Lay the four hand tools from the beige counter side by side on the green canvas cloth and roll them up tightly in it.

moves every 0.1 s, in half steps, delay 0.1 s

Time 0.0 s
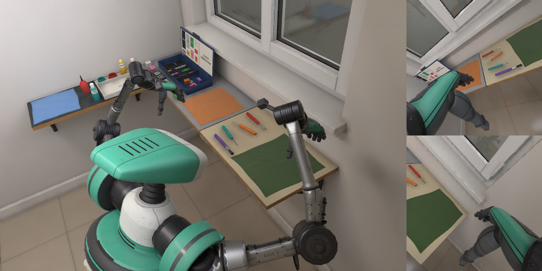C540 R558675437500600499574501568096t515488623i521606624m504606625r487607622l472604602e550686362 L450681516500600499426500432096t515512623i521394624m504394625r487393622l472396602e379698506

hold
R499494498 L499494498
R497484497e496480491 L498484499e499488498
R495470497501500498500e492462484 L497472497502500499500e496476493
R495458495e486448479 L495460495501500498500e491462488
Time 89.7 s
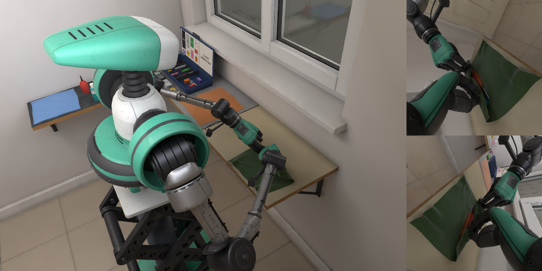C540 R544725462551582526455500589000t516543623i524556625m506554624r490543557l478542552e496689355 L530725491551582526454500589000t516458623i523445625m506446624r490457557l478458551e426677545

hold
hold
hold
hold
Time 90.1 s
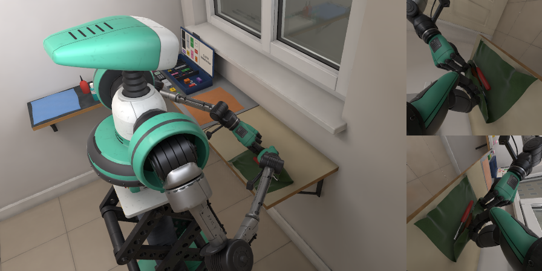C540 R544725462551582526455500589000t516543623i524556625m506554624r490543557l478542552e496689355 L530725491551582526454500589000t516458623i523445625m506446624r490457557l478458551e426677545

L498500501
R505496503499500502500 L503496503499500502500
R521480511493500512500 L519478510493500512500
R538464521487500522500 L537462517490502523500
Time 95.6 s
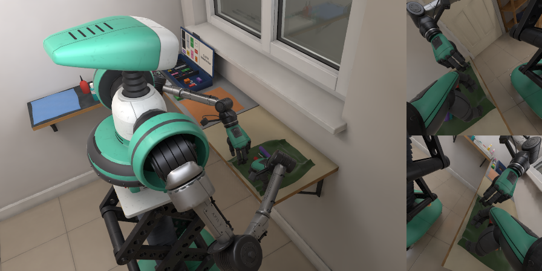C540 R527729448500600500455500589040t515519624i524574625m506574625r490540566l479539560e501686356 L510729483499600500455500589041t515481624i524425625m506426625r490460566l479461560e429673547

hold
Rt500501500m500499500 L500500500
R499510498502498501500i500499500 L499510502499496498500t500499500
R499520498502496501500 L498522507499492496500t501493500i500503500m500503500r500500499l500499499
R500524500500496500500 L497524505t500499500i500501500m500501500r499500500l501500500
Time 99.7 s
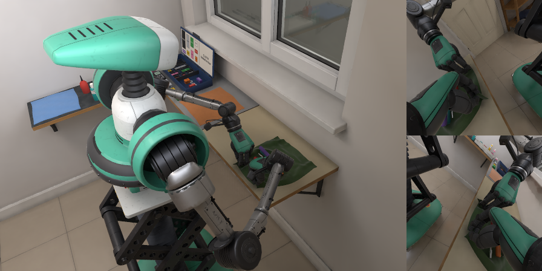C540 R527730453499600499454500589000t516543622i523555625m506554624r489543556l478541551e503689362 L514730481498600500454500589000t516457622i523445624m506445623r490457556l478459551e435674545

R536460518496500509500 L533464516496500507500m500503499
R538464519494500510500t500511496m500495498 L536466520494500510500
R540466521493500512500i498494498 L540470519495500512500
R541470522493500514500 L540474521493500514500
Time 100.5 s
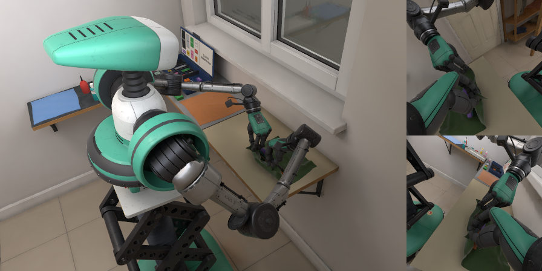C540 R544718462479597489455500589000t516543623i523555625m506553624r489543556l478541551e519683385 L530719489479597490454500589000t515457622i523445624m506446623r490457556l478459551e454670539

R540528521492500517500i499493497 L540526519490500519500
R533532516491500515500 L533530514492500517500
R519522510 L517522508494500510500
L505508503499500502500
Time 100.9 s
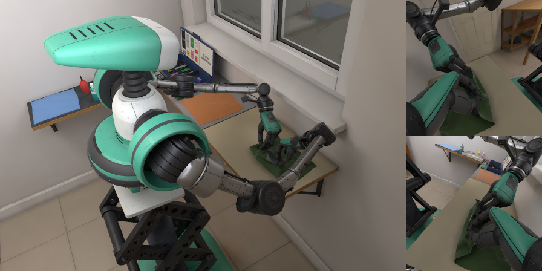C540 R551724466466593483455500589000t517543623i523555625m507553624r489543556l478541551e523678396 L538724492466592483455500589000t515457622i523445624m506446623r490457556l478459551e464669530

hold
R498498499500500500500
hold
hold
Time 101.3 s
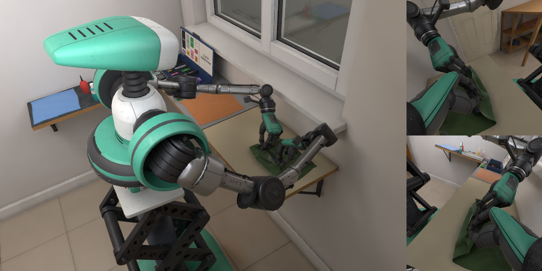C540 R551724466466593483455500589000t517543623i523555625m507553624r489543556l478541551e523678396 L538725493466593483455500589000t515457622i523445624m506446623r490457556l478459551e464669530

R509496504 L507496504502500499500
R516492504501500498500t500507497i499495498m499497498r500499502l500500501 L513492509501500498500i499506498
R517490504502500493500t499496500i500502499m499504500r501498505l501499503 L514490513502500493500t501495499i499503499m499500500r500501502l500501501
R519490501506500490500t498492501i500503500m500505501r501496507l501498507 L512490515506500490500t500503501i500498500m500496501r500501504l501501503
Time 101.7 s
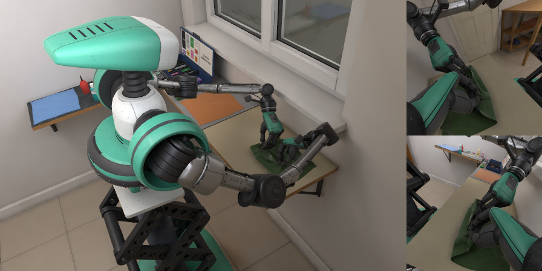C540 R554723466467593483455500589000t517543623i523555625m506553624r490543557l478541552e524677397 L540724494467593483455500589000t515457622i523445624m506446623r490457556l478459551e465668530

R525488500508500483500t499486502i500509501m500511502r500498507 L514488521510498483500t500515502i500489501m500488502r500503507l501502507
R529490501510502477500t499491502i500506501m500505501 L519488524512498476500t500510502i501495501m501495502r500502507l500501505
R532496504513504472500t500491501i500508500m500508500r500501503l500500502 L522496527515496471500t500511501i501492501m500493501r500501505
R535502507515506469500t500498500i500502500m500502500 L526502528515494469500t500504500i500498500m500498500l500500502
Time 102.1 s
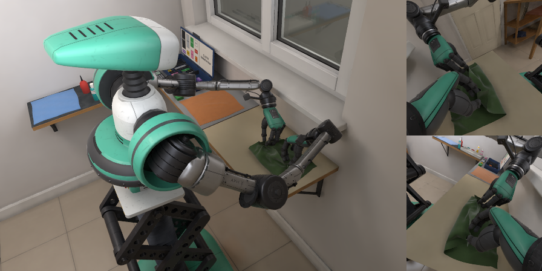C540 R560722467480598490456501590017t515531624i523563625m506562625r490540565l479539558e524677394 L544722499481598491454499589015t515468624i524438625m506437625r490460564l478461557e462668534

R534510512517508469500t500494500i500506500m500507500r500500501 L528510528517492469500t500508500i500492500m500493500r500500502e475502523
R533516516517508469500t500498500i500502500m500502500 L530516527517492469500t500502500i500498500m500498500r500500501e476502519
R536520520513506472500t500493500i500507500m500506500 L534520526513494472500t500506500i500494500m500494500l501500501
R540520521510506477500t500493500i500507500m500506500 L538520525511494479500t500507500i500494500m500494500
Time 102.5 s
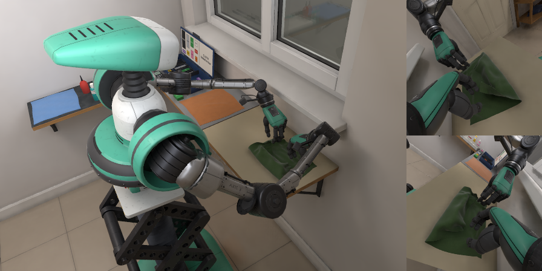C540 R568724470502600501460500592027t515526624i523568625m506568625r490540566l479539559e522680390 L551725505503600502449500586027t515474624i524432626m506432625r490460566l478461559e457668537

R540524521508506483500 L541522522508494483500m500494500
R538522519507506488500i500502500 L540520519505494488500
R524512512 L524514514
hold
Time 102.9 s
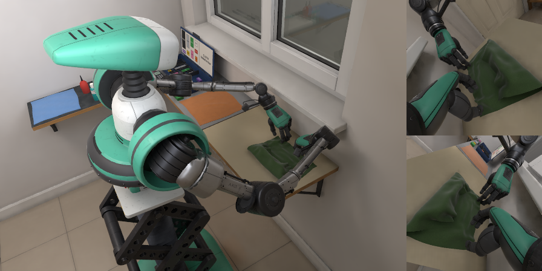C540 R576729474513599506464499593039t515520624i523574625m506574625r490540566l479539559e522680393 L558729510513599507446501584040t515481624i524426626m506426625r490460566l479461559e460669534

L500498500
R498500501
hold
hold
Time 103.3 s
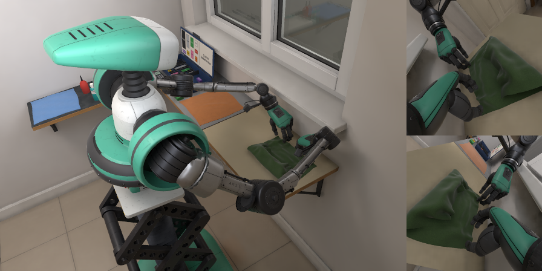C540 R577729475514599507464498593040t515520624i523574625m506574625r490540566l479539559e522679394 L560729510513599507446501584040t515481624i524426626m506426625r490460566l479461559e460669534

R501512498502498499500t500502500i500498500m500498500 L501512504498502499500t500499500i500501500m500501500
R505522495t500505500 L502524508497504497500
R503526497502498499500t500501500 L502526506497504497500
R502520499 L501520502
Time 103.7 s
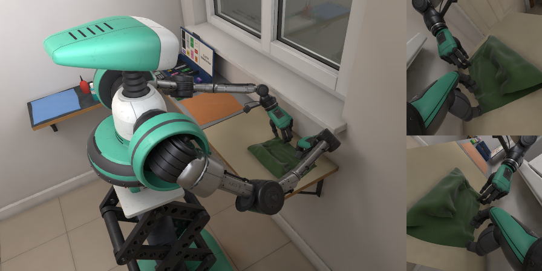C540 R578732475514599508463498593035t515522624i523572625m506572625r490540566l479539559e522680395 L560732511515599506447503585039t515480624i524427626m506426625r490460566l479461559e461670532

R500512500t500499500 L500512500
hold
hold
hold
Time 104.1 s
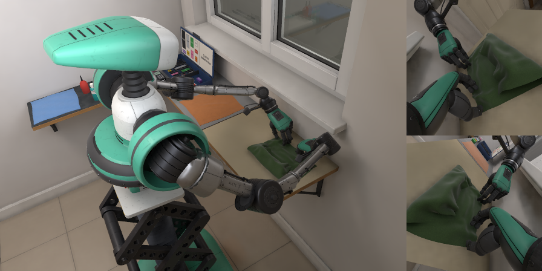C540 R578734475514599508463497593036t515522624i523572625m506572625r490540566l479539559e522680395 L560734511515599505448503585039t515480624i524427626m506426625r490460566l479461559e461671531

Lt500499501
hold
R500504500 L500504500
R500506500t501503500i500498500m500497500 L500508500t500497500i500503500m500503500
R499506502t501504500i500499500m500498500 L501508498t500495499m500502499
R498506507t501511498i500495499m500496499r500500498l500500498 L505508495t501489498i499505499m500505499r500500497l500500498
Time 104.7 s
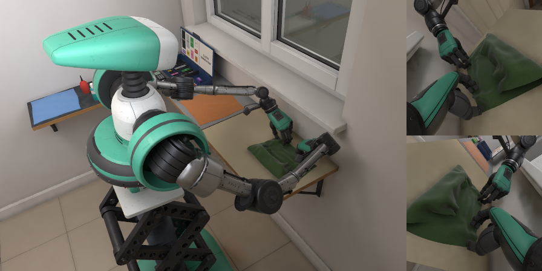C540 R577734475514599508463497593034t514522624i523571625m506570625r490540566l479539559e522680395 L560734511515599506447503585036t515480625i524429626m506428625r490460566l479461559e461671531

R498508509t502518496i499492499m500493498r500500497 L506508492t502483496i499507498m500506498
R498506509t502517496i499492499m500493498r500500497l501500497 L506508490t502482496i499507498m500507498r500500497l501500497
R498506507t501511497i500494499m500494498r500500497 L504506491i500506499m500506499r500500497
R498506507t501506499i500494499m500495499r500500497l501501498 L504504493t501493499i500504500r500500497l501500498
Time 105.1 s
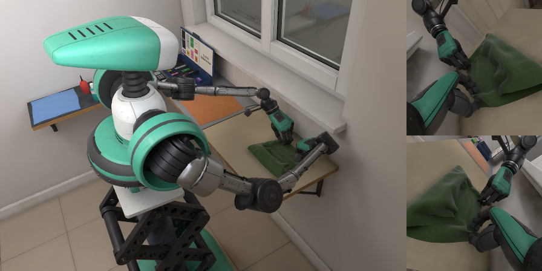C540 R577735476514599509463497593010t516539621i523564624m506563623r490540563l479540556e522680396 L561735510515599505448504585012t516462621i523436623m506435623r490460563l479461556e462671530

R498506507r500500497l500501498 L504504493t500496499i500504500m500504499r500500497l500500498
R498506507t500503500i500496500m500497500r500500497l500500498 L504504493t500496499i500503500m500504499r500500497l500500498
R498506507t500504499i500497500m500497500r500501497l500500498 L504504493t500496499i500502500m500504499l500500498
R498504507i500498500m500497500l500501498 L505504495i500501500r500499498l500499498
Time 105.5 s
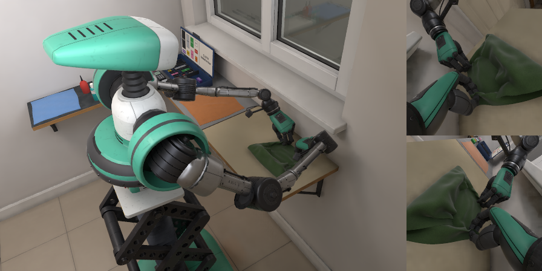C540 R576735478514599509463497593000t517544620i523557623m506558623r490540559l479540553e521680397 L562735508515599505448504585000t516457620i522443622m506441622r490460559l479461553e463671529

Rt500505499i500498500m500496500r500501498l500501498 L503504495t500496499i500501500m500503500r500499498
Ri500498500r500501498 Ll500499499
Rt500506498i500497500m500497499l500501499 Lt500495499i500502500r499499499l500499499
Rt500507498i500496500m500497499r499501499 Lm500502500
R500506500r499502499 L500504500t501494498i500503500r500499499l500499499
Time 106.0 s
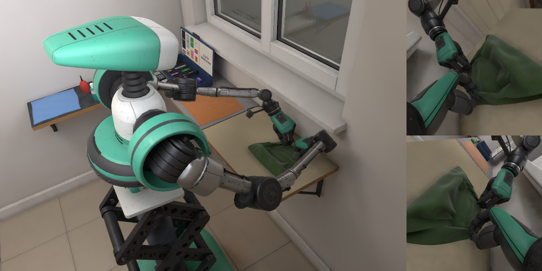C540 R576735479514599509463497593000t516544621i523556624m506555623r490542556l478542551e521680398 L563735507516599505448504585000t516457621i523444623m506444623r490459557l478459551e464671529

Ri499496499m500497499 Lm500503500r500499499
Rt501508497i499496499m499496499 Lt501493498i500504500r500498499
Rt501509497i499495499
Lt501492497i499504499m499503499
R500504500498498501500m500496498 L498502499t501491497i499505499
R493488498497490495500t501510496i499495498 L493486496506508498500
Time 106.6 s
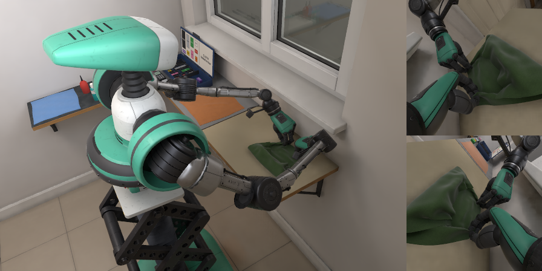C540 R576734479514599509462497593000t516544622i523555624m505554624r490543556l478542551e522680398 L563734507516599505448504585000t516458622i523444624m506446623r490457556l478458551e464671529

R484468494497484488500i499494498m500495498 L486466493511516495500t501490497m500502499
R476452488502488485500 L479450489512512491500i499506498m500503499
R469448483505494486500t501508497i499495498m500496498 L469448483510506489500t500495499i500504499m500501500
R464452480506498490500t501510496i499494498m500495498 L462452481506502490500t500499500i500502499m500499501e458492544
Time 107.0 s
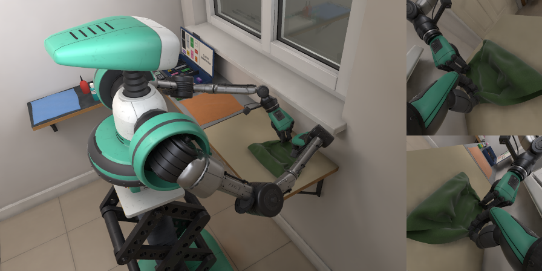C540 R572726477522597511455501589000t516544622i523555625m506554624r490543556l478542551e520682390 L559726505522597511455500589000t516457622i523444625m506446623r490457556l478458551e458670535

R460458479504500493500 L460456481504500493500t500497499i499504499m500501500
R457464478504500493500 L458462480504500493500t500495498
R455468477504500493500t501511496 L455468477504500493500t500493498i499506499m500503499
R450476476504500493500 L450476476504500491500t501492497i499506498m500504499
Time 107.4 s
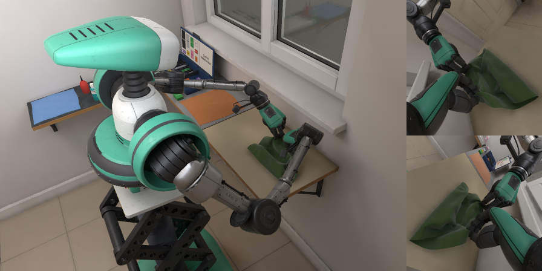C540 R563718472529595514455501589000t516543622i523555625m506554624r490543556l478542551e516685379 L550718501528595515455499589000t516457623i523444625m506446624r490457556l478458551e449669543

R447486472504500491500 L448484474506500490500t501489496i499507497m500505498
R445500471507500488500i499493498 L445500473507500488500t501494498i499505498m500503499
R445512473509500485500t501508497i499494498m500496498 L448510474508500483500t501492497i499506498
R450524474510500481500t501510496m500495498 L448524476510500481500t500494498i499505498
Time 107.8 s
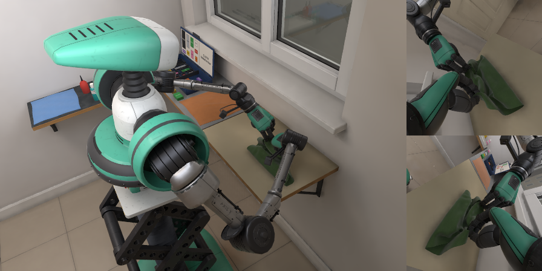C540 R552717467537591519455500589000t516544622i523555625m506554624r490543556l478542551e509687366 L539717495537591519455500589000t516457623i524444625m506446624r490457556l478458551e438670547

R455534477509500479500t501512495i499493497 L455534479510500481500t501493497i499506498
R464544480511500479500t501510497i499494498 L464544482511500479500t500498499i499504499m500501500
R474548486511500479500t500508497i499495498m500496498 L476546488511500479500
R486532493t500503499i499497499m500498499 L488532493507500486500t500496499
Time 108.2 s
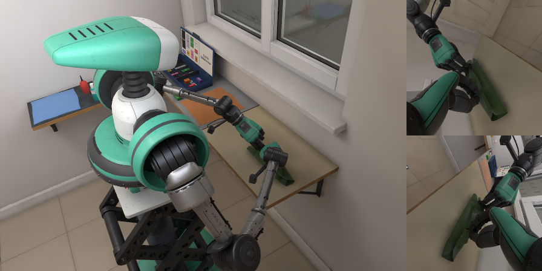C540 R544725463551582525455500589000t516544623i524555625m506554624r490543556l478542551e498688355 L532725491550583526455500589000t516458623i524445625m506446624r490457556l478458551e428675546

Lt500497499
Ll500500501
R500502500500500500500r500500501 Lr500500501
Lt500496499
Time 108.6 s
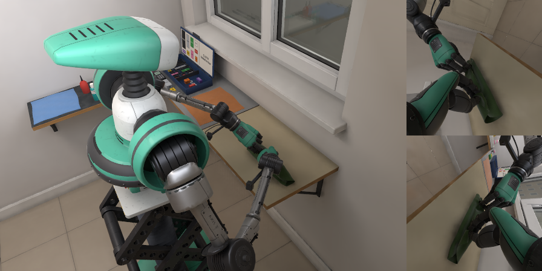C540 R544726463552581526455500589000t516543623i523555625m507554624r490543556l478542551e497688355 L531726491552581526455500589000t516458623i523445625m506446624r490457556l478458551e427675546

hold
R499498498 L498498501
R497494497t499501500i500498499m500499500r500499502l501499502 L494494500501500502500t500499500i500502499m501500500r500501501l501501501
R492488492501498502500t499495501i500501500m500502501r500499503 L489490497499500504500t500504501i500499500m501497501r500501504l501502504
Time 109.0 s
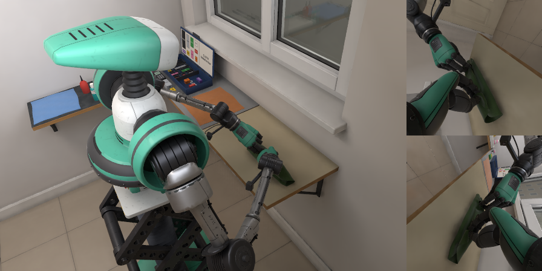C540 R543726462552581526455500589000t516543623i524555625m507554624r490543557l478542552e497688354 L531726491552581527455500589000t516458623i524444625m506446625r490457557l478458552e427675546

R489486488497498505500t499488501i500507500m500509501r500499505l501497505 L485486498497500505500t499511501i500493500m500491501r500502505l501502507
R488486487496500509500t499493501i500503500m500504500r500499504l501498506 L484486500496500507500t499507501i500497500m500496500r500501503
R488486485493500514500t500491500i500507500m500507500 L479486499493500514500t500509500i500494500m500494500r500500502l500501504
R484484479490500519500t500497500i500503500m500503500r500500502l500500503 L475482498490500519500t500503500i500498500m500498500r500500502
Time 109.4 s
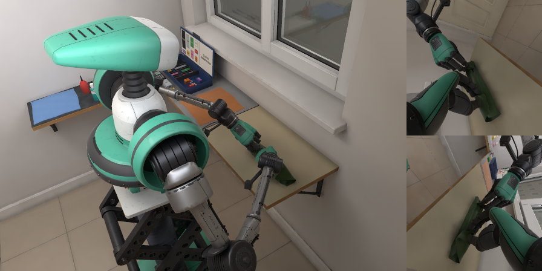C540 R541724460548584525454500589011t515534624i524560625m507560625r490541562l479539557e497687352 L528723491548584525455500589011t515466624i524440625m506440625r490459562l479461558e426674547

R482480480490502523500t500492500i500508500m500508500r500500502 L470480497488500524500t500507500i500493500m500493500
R482480478488504526500t500497500i500503500m500503500r500500502 L470480497486498524500t500502500i500497500m500498500r500500502
R480478478487504528500t500493500i500507500m500507500 L472480495484496527500t500507500i500493500m500493500r500500502
R481478482489504528500t500489500i500510500m500510500r500499501 L474482496486496526500t500511500i500490500m500489500
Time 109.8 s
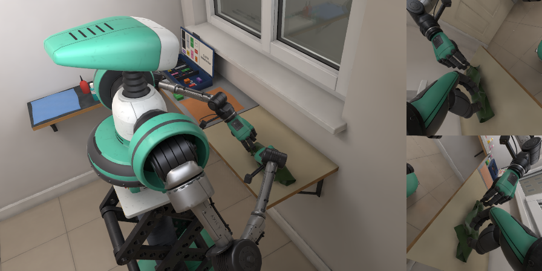C540 R536719454531594515456500590025t515527624i524567625m507567625r490541565l479539559e501684351 L520719490530594516453501588023t515472624i524434625m506434625r490459565l478461560e426669550

R489486490492502518500r500499501 L483488498490496517500i500490500r500501501
L494496500496498507500r500501501
Rr500500501 Lt500503500
hold
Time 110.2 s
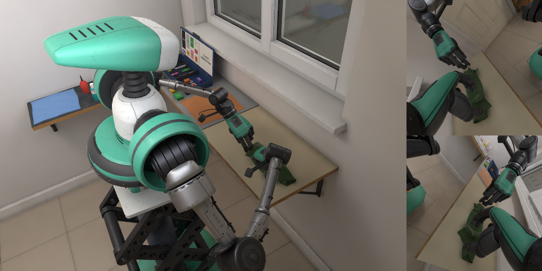C540 R534718453523597512457499590044t515517624i524576625m507576625r490540566l479539559e503683352 L518718489523597512452501588044t515482624i524424625m506424625r490460566l478461560e427668551

hold
R505496470 L515510478501506502500t500501500i500499500m500499500
R511490439t500499500i500501500m500501500 L532522457502512506500t500502500i500498500m500498500
R519490423499502504500 L541526444504516507500
R528492423496502509500t500497500i500503500m500503500 L541526444504516507500m500498500
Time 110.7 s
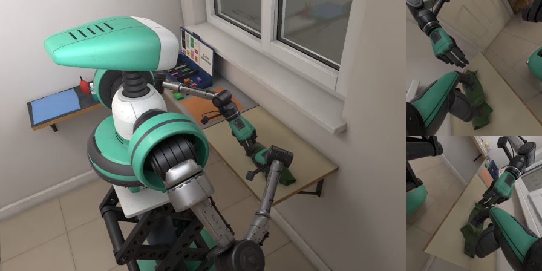C540 R536716445523597512457499590045t515517624i524577625m507577625r490540566l479539559e501677344 L522721484521597511457499590046t515484624i524422625m506422625r490460566l478461560e436672546

R533496436490500517500t500496500i500504500m500504500 L536532454502516506500i500499500m500499500
R536498449486500524500t500497500i500503500m500503500 L530538465501512504500
R537498457487500528500t500495500i500505500m500505500 L523544484501506502500
R534498462488500526500 L515542496e513506486
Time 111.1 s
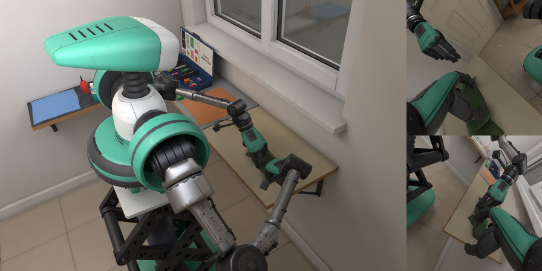C540 R542716432510599505458500591053t515513624i524580625m507581625r490540566l479539559e504673342 L529728475518598511466495594048t515484624i524421625m506421625r490460566l478461560e446676539

R519498478491500515500 L506528500
R506498492
hold
hold
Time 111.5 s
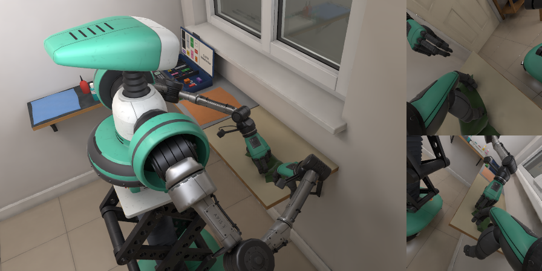C540 R546716427500600500458500591059t515510624i524584625m507584625r490540566l479539559e506672343 L531733475518598511467495594048t515485624i524421625m506421625r490460566l478461560e447676538

L505500505498500499500
L512500507
L515498511498502499500
L515496509498502499500
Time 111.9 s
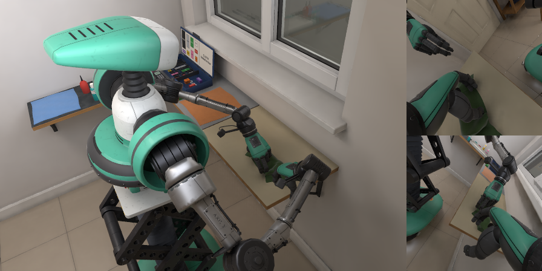C540 R546716427500600500458500591059t515510624i524584625m507584625r490540566l479539559e506672343 L532733476518598510467497594048t515485624i524421625m506421625r490460566l478461560e447676538

L512494507
L512492507
L514490507t500501500
L514492507
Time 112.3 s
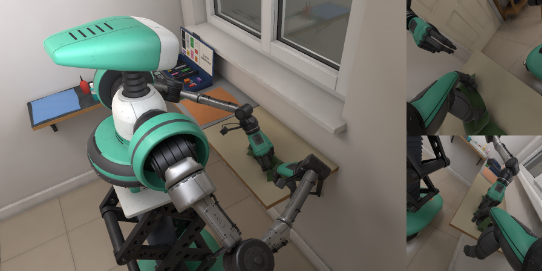C540 R546716427501600500458500591059t515510624i524584625m507584625r490540566l479539559e506672343 L535732477519598509467498594048t515485624i524421625m506421625r490460566l478461560e449675538

L515494509
L515494509
L514496507
L514496507
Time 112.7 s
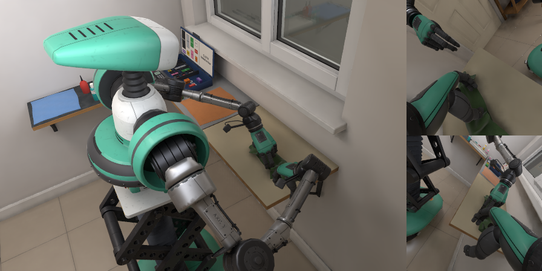C540 R546716427501600500458500591059t515510624i524584625m507584625r490540566l479539559e506672343 L538731479519598509467498594049t515485624i524421625m506421625r490460566l478461560e450675537

L515498509
L517500508
L517500508
L514500507
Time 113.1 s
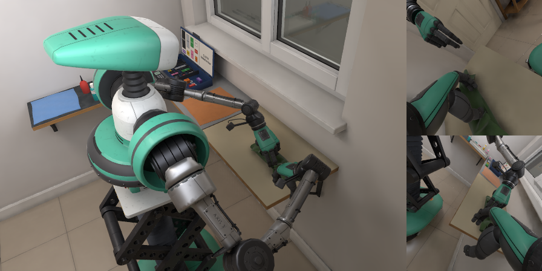C540 R546716427501600500458500591059t515510624i524584625m507584625r490540566l479539559e506672343 L541730480519598509467497594049t515485624i524421625m506421625r490460566l478461560e453674536

L509500504
hold
hold
hold
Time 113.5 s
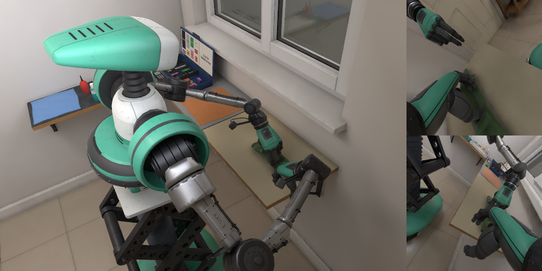C540 R546716427501600500458500591059t515510624i524584625m507584625r490540566l479539559e506672343 L543730481519598509467498594049t515485624i524421625m506421625r490460566l478461560e454674535

hold
hold
hold
hold
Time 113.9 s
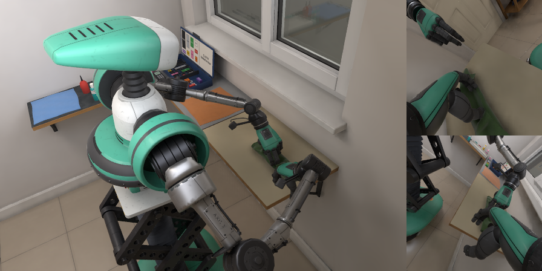C540 R546716427500600500458500591059t515510624i524584625m507584625r490540566l479539559e506672343 L543730481519598509467497594049t515485624i524421625m506421625r490460566l478461560e453674536

hold
hold
L498486501
L496470499
L486462495
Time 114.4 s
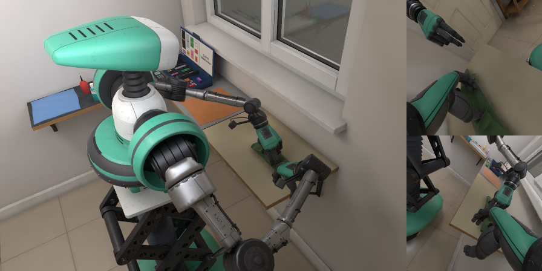C540 R546716427500600500458500591059t515510624i524584625m507584625r490540566l479539559e506673343 L543729481519598509467497594049t515485624i524421625m506421625r490460566l478461560e453674536

L474466488
L466470482
L462476481
L474486488
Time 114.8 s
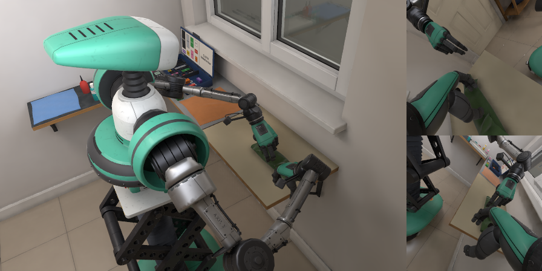C540 R546716427500600500458500591059t515510624i524584625m507584625r490540566l479539559e506672343 L536721478519598509467498594049t515485624i524421625m506421625r490460566l478461560e450672540

hold
hold
hold
R492484494t500498500i500502500m500502500 L482472501
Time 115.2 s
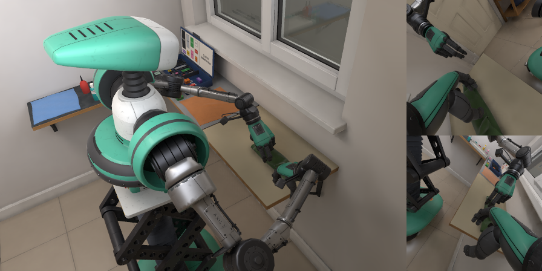C540 R546716427500600500458500591059t515510624i524584625m507584625r490540566l479539559e506672343 L535721477519598509467498594049t515485624i524421625m506421625r490460566l478461560e449672540

R487468489 L460444504t500503500i500497500m500497500
R484458486t500493500i500507500m500507500 L448438514497494503500t500505500i500494500m500495500
R482458486t500498500i500502500m500501500 L444450523494486508500t500502500i500498500m500498500
R484460486t500494500i500505500m500505500e492484484 L443460533493480512500t500506500i500494500m500494500
